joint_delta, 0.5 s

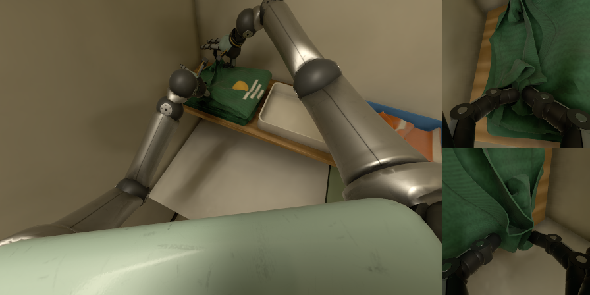R joints 80 9 -41 34 -66 -31 36, 843 -84 1243, 51 33 -79, 43 70 57, 32, tips 0 -27 144, 23 94 136, 0 23 145, -23 92 138. L joints 32 5 -32 108 -5 -84 87, 679 23 1236, 77 -13 -62, -48 -76 -43, 1, tips 0 15 140, 23 -96 135, 0 -4 137, -23 -95 135. Torso joints 942. Base. Head -6 59. Camera 125 -8 1653, 51 -6 -86, -11 -99 0

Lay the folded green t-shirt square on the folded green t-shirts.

R504496499492503501496523t500490501i500508494m500513502r500511491 L499499504500499500497518t500508504i500495496m500482509r500494495 B500500500
